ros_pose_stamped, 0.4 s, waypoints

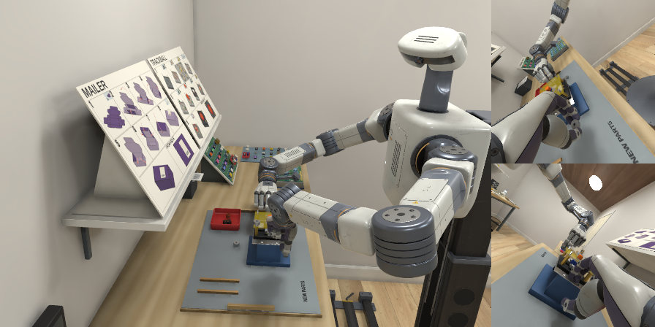R 469 -67 932, 0 59 -81, -1 81 59, 36, tips 15 21 125, 23 72 125, 6 73 125, -10 40 66, -21 39 60. L 422 155 963, 0 0 -100, -4 100 0, 12, tips 15 -34 124, 23 -60 125, 6 -61 125, -10 -42 56, -22 -42 51. Base. Camera 471 1118 1579, 6 -93 -36, -100 -8 2
right_pose: {position: {x: 0.4689, y: -0.0673, z: 0.9323}, orientation: {x: -0.005, y: 0.950, z: 0.312, w: 0.004}}
right_gripper: {position: 0.0365}
right_thumb: {thumb_x: 0.0150, thumb_y: 0.0209, thumb_z: 0.1245}
right_index: {index_x: 0.0234, index_y: 0.0720, index_z: 0.1250}
right_middle: {middle_x: 0.0062, middle_y: 0.0726, middle_z: 0.1253}
right_ring: {ring_x: -0.0098, ring_y: 0.0398, ring_z: 0.0661}
right_little: {little_x: -0.0214, little_y: 0.0387, little_z: 0.0596}
left_pose: {position: {x: 0.4219, y: 0.1551, z: 0.9626}, orientation: {x: -0.019, y: 1.000, z: -0.001, w: 0.002}}
left_gripper: {position: 0.0120}
left_thumb: {thumb_x: 0.0150, thumb_y: -0.0338, thumb_z: 0.1245}
left_index: {index_x: 0.0234, index_y: -0.0604, index_z: 0.1252}
left_middle: {middle_x: 0.0056, middle_y: -0.0612, middle_z: 0.1252}
left_ring: {ring_x: -0.0097, ring_y: -0.0419, ring_z: 0.0558}
left_little: {little_x: -0.0219, little_y: -0.0418, little_z: 0.0508}
base: {forward: 0.0000, left: 0.0000, turn_left: 0.000}

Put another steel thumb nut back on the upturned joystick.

right_pose: {position: {x: 0.4693, y: -0.0686, z: 0.9210}, orientation: {x: -0.003, y: 0.954, z: 0.300, w: -0.001}}
right_gripper: {position: 0.0216}
right_thumb: {thumb_x: 0.0148, thumb_y: 0.0204, thumb_z: 0.1246}
right_index: {index_x: 0.0235, index_y: 0.0719, index_z: 0.1250}
right_middle: {middle_x: 0.0057, middle_y: 0.0573, middle_z: 0.1217}
right_ring: {ring_x: -0.0098, ring_y: 0.0398, ring_z: 0.0662}
right_little: {little_x: -0.0212, little_y: 0.0388, little_z: 0.0598}
left_pose: {position: {x: 0.4288, y: 0.0830, z: 1.0206}, orientation: {x: -0.010, y: 1.000, z: 0.000, w: 0.000}}
left_gripper: {position: 0.0000}
left_thumb: {thumb_x: 0.0160, thumb_y: -0.0446, thumb_z: 0.1213}
left_index: {index_x: 0.0222, index_y: -0.0536, index_z: 0.1229}
left_middle: {middle_x: 0.0064, middle_y: -0.0564, middle_z: 0.1236}
left_ring: {ring_x: -0.0098, ring_y: -0.0421, ring_z: 0.0557}
left_little: {little_x: -0.0216, little_y: -0.0418, little_z: 0.0507}
base: {forward: 0.0000, left: -0.0001, turn_left: 0.000}
